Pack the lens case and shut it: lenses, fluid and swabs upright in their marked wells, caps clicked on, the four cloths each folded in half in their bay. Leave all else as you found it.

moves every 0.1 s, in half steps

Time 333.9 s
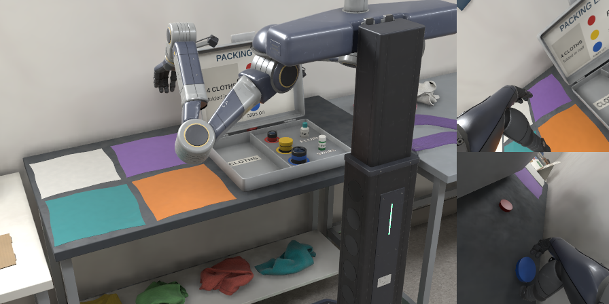C527 R533726795495599514404499474068t515505624i524588625m507588625r490540566l479539559e602657736 L458660659500600500543500410096t515512623i521394624m504394625r487393622l472396602e476659577

R502502496
hold
hold
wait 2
R503496497
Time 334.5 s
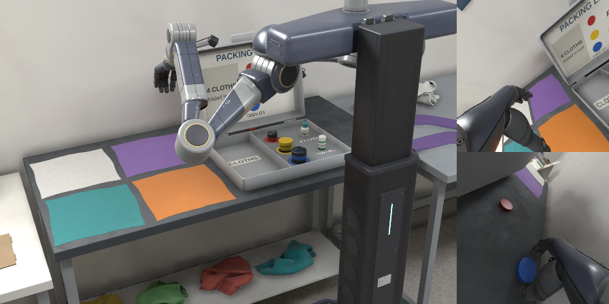C527 R533726795495599515404499474068t515505624i524588625m507588625r490540566l479539559e602658736 L458660659500600500543500410096t515512623i521394624m504394625r487393622l472396602e476659577

R504496495
hold
hold
hold
R503500497
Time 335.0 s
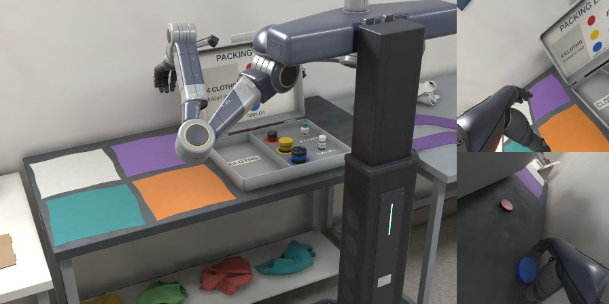C527 R534726795495599515404499474068t515505624i524588625m507588625r490540566l479539559e603658736 L458660659500600500543500410096t515512623i521394624m504394625r487393622l472396602e476659577

R503502497
R503504497t500501500i500499500
R503504497
R503504497t500503500i500498500m500498500
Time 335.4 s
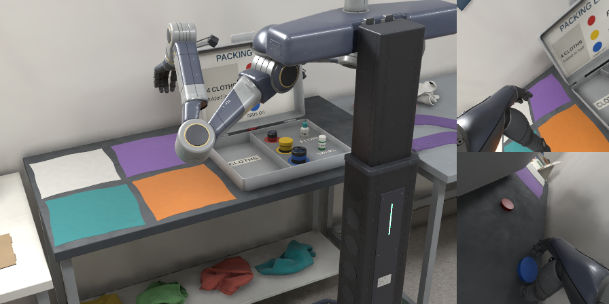C527 R534728795495599515404499474067t515506624i524588625m507588625r490540566l479539559e602658736 L458660659500600500543500410096t515512623i521394624m504394625r487393622l472396602e476659577

R503504499t500501500i500499500m500499500
R503502499t500503500i500498500m500498500
R502502496t500499500i500499500m499500500
R503504497t500500499
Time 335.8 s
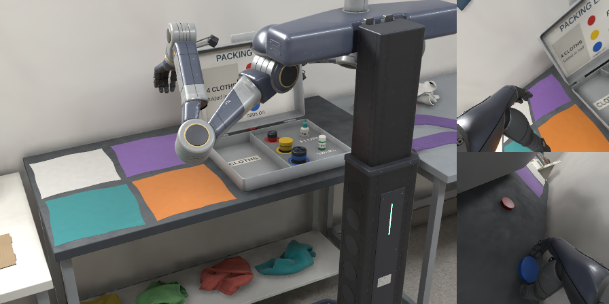C527 R534729795494599515404499474064t515508624i524586625m506587625r490540566l479539559e600658735 L458660659500600500543500410096t515512623i521394624m504394625r487393622l472396602e476659577

R503504497t500499500
R503502497
Rm501500500
Ri500501500
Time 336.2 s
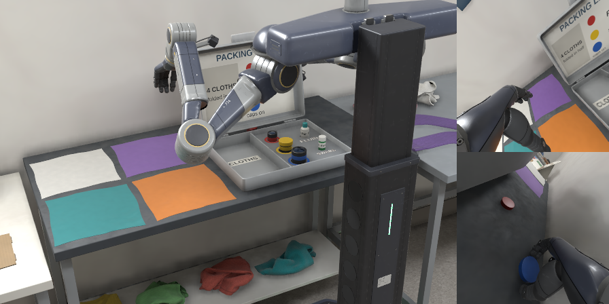C527 R533729795494599515404498474064t515507624i524586625m506587625r490540566l479539559e598657735 L458660659500600500543500410096t515512623i521394624m504394625r487393622l472396602e476659577

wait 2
Rt500508500i500491500m500492500
Rt500512500i500488500m500488500
Rt500502500i500496500m500496500
Rt501511499i499494500m500496499r500500499l500500499
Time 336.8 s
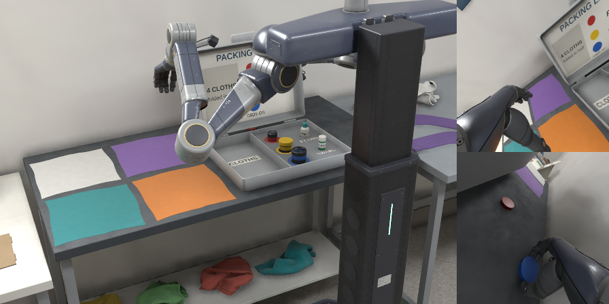C527 R533729795494599515404498474051t515513625i524580625m507579625r490540566l479539559e598657735 L458660659500600500543500410096t515512623i521394624m504394625r487393622l472396602e476659577

Rt502521497i499490499m499492498r500500497l500500497
Rt502530494i499485498m499486497
Rt502526494r500500497
Rt501527493i499482497m500484496r500500497l501501498
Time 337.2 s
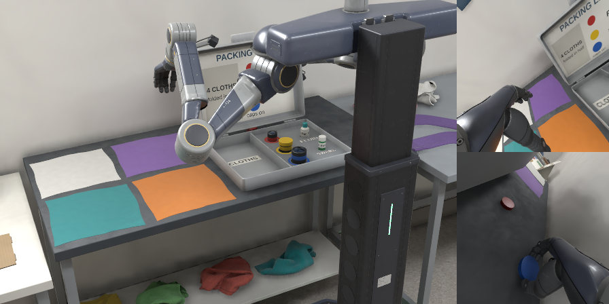C527 R533729795494599515404498474046t516518624i524579625m506578625r491540562l479540556e598657735 L458660659500600500543500410096t515512623i521394624m504394625r487393622l472396602e476659577

Rt501527493l501501498
Ri498482497r500500497l501501498
Rr499500497l500500498
hold
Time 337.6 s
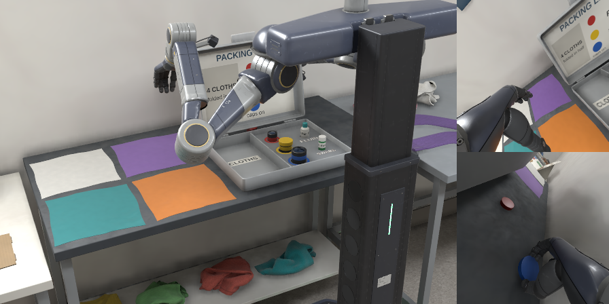C527 R533729795494599514404498474046t515517624i524578625m506578625r490540559l479541553e598657735 L458660659500600500543500410096t515512623i521394624m504394625r487393622l472396602e476659577

Rt501526493i498484497m500486496r500501497l500500498
R508494497t501525494r500501498
R510480496i499485497l500501498
R519468497m500487497r500501499e552498516
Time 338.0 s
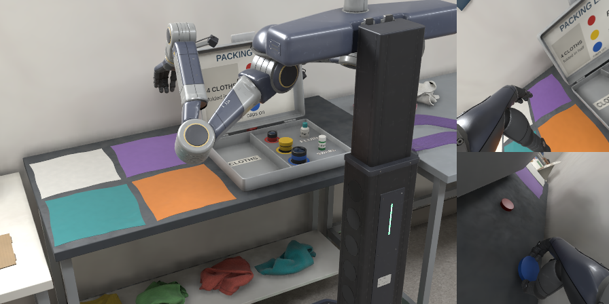C527 R534726795494599515404498474046t515517624i524578625m506577625r490541557l479541551e603658736 L458660659500600500543500410096t515512623i521394624m504394625r487393622l472396602e476659577

R531466498i499486498
R551468502t502525495r500502499
R570472508
R584478512t502524495m500488497
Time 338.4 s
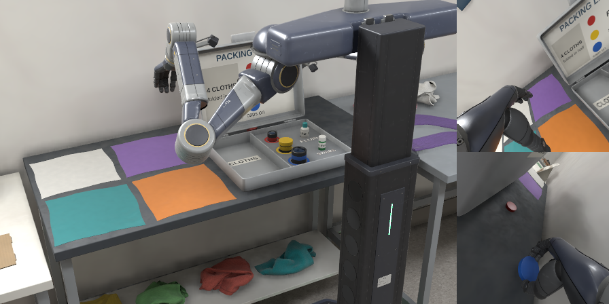C527 R547720796495599515403499474046t514516624i524577625m506577625r490543556l478541551e618658738 L458660659500600500543500410096t515512623i521394624m504394625r487393622l472396602e476659577

R589482510t502523495i498487498
R583482505i498488498m500489497e564498497
R568480494
R558476481t502525495i498487498
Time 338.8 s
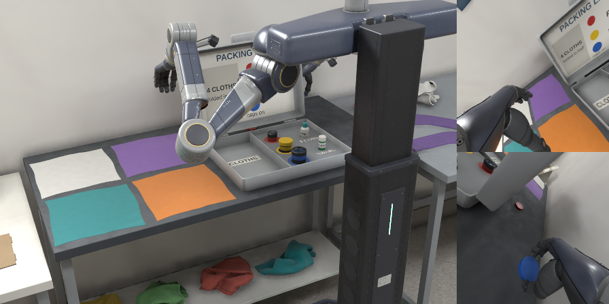C527 R563716796494599515404498474046t514516624i524577625m506577625r490543556l478541551e633659738 L458660659500600500543500410096t515512623i521394624m504394625r487393622l472396602e476659577

R553476466
R553474457t502526494i499486498m500488497
R554474449e573504472
R554476440e575502467
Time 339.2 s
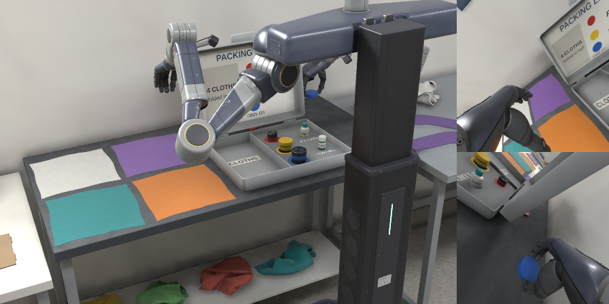C527 R575710787495599515403499474046t514516624i524577626m506577625r490543556l478541551e650661732 L458660659500600500543500410096t515512623i521394624m504394625r487393622l472396602e476659577

R553476436
R552476433
R549478431t502525495
R543482429e554504454
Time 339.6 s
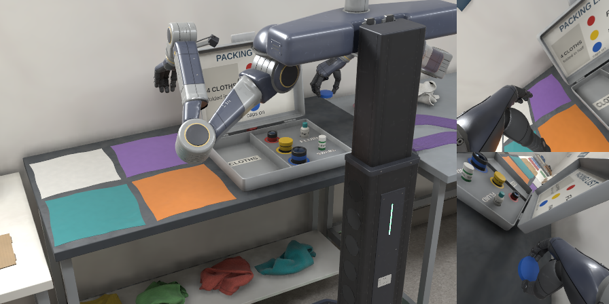C527 R586706772494599515403498474046t514516624i524577626m506577625r490543556l478541551e665663721 L458660659500600500543500410096t515512623i521394624m504394625r487393622l472396602e476659577

R539486434
R532488435t502524495i498488498m500489497
R524490434
R514492432t502523496
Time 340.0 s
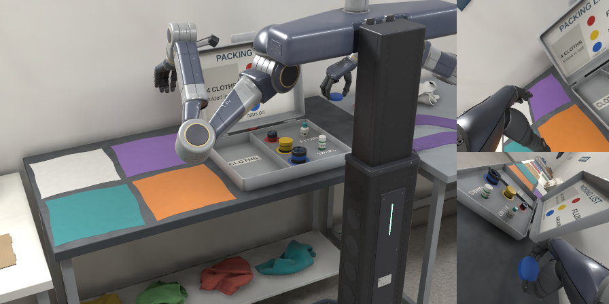C527 R592703757494599515403498474046t514516624i524577626m506577625r490543556l478541551e675665710 L458660659500600500543500410096t515512623i521394624m504394625r487393622l472396602e475659577

R505492431e525504463
R496494427t502524495i499487498e521502465
R490494422e516506468
R482494419
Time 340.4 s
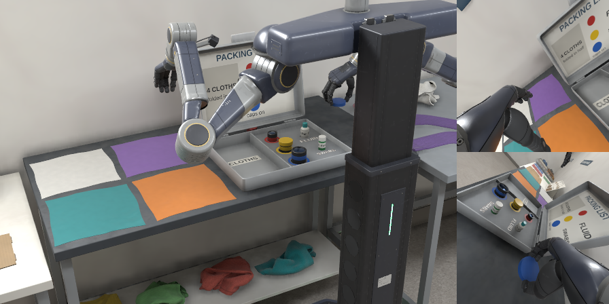C527 R591702740495599515403499474046t514516624i524577626m506577625r490543556l478541551e680667702 L458660659500600500543500410096t515512623i521394624m504394625r487393622l472396602e475659577

R478494419
R473496419
R469496420
R468496421
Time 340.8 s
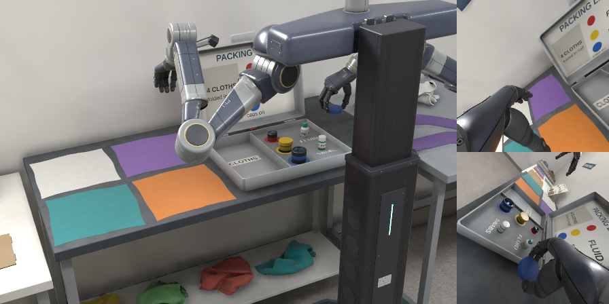C527 R585701723495599515403499474046t514516624i524577626m506577625r490543556l478541551e681669697 L458660659500600500543500410096t515512623i521394624m504394625r487393622l472396602e475659577

R467496423
R467496425
R467498430
R466500431
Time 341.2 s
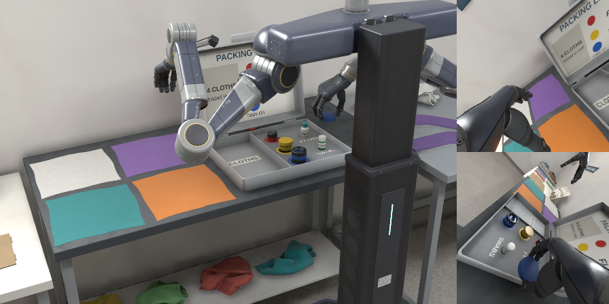C527 R577701707495599515403499474046t514516624i524577626m506577625r490543556l478541551e677673699 L458660659500600500543500410096t515512623i521394624m504394625r487393622l472396602e475659577

R463500432
R461500433
R459502433
R456504434
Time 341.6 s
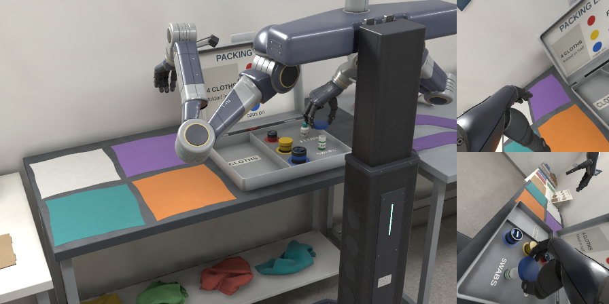C527 R567701692495599515404499474046t514516624i524577626m506577625r490543556l478541551e667680706 L458660659500600500543500410096t515512623i521394624m504394625r487393622l472396602e475659577

R453504437
R452504439
R452506443
R457512452
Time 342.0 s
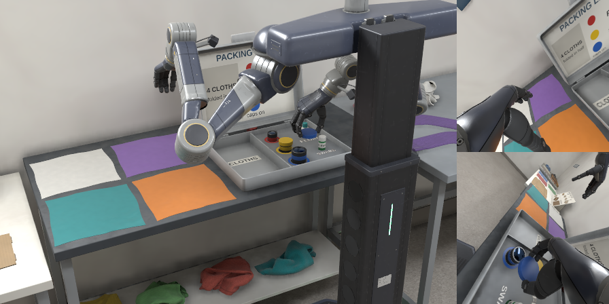C527 R557703679495599515404499474046t514516624i524577626m506577625r490543556l478541551e646690709 L458660659500600500543500410096t515512623i521394624m504394625r487393622l472396602e475659577

R467522460
R475524472
R484520482
R491512490
